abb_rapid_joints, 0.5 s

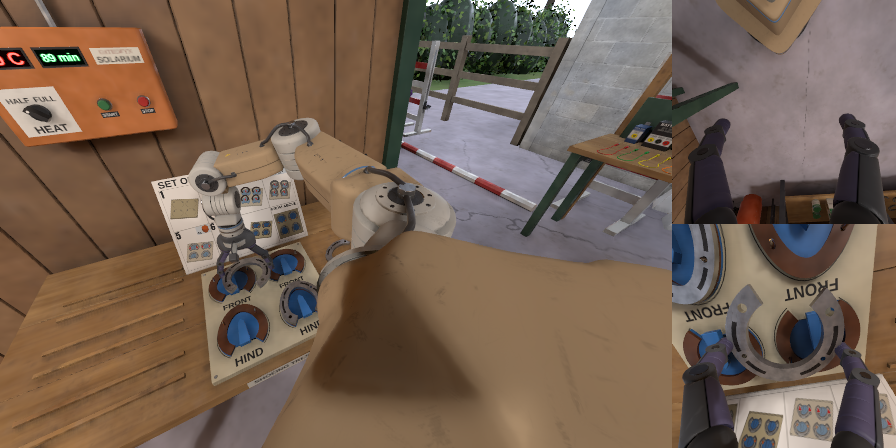R joints 90 54 -106 76 -74 4 84, 406 -461 79, -1 1 -100, 88 47 -1, 120, tips 0 -68 147, 0 68 148. L joints 101 49 -118 124 -70 -6 112, 307 312 98, 0 0 -100, -63 77 0, 126, tips 0 74 147, 0 -73 147. Torso joints 537. Base. Head -75 39. Camera 42 -84 618, 20 -75 -63, -97 -26 0
T_ROB_R: MoveAbsJ [90.2,54.1,-106.3,76.0,-74.0,4.2,84.4], vmax, fine, tool0;
T_ROB_R: g_MoveTo 119.6;
T_ROB_R: Set_thumb [0.0,-67.9,146.8];
T_ROB_R: Set_index [0.0,68.3,147.6];
T_ROB_L: MoveAbsJ [101.0,49.4,-117.6,124.2,-69.9,-5.8,111.6], vmax, fine, tool0;
T_ROB_L: g_MoveTo 126.1;
T_ROB_L: Set_thumb [0.0,74.1,146.5];
T_ROB_L: Set_index [0.0,-73.0,146.8];
Set_torso [537.4];
Set_base [0.0,0.0,0.0];
Set_head [-75.1,38.8];

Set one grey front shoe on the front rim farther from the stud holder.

T_ROB_R: MoveAbsJ [89.4,40.0,-112.1,53.9,-70.2,12.3,64.7], vmax, fine, tool0;
T_ROB_R: g_MoveTo 104.7;
T_ROB_R: Set_thumb [0.0,-44.4,149.9];
T_ROB_R: Set_index [0.0,31.7,151.4];
T_ROB_L: MoveAbsJ [100.9,49.4,-117.7,124.3,-69.8,-5.9,111.6], vmax, fine, tool0;
T_ROB_L: Set_thumb [0.0,74.0,146.6];
T_ROB_L: Set_index [0.0,-72.6,146.9];
Set_head [-74.9,38.9];
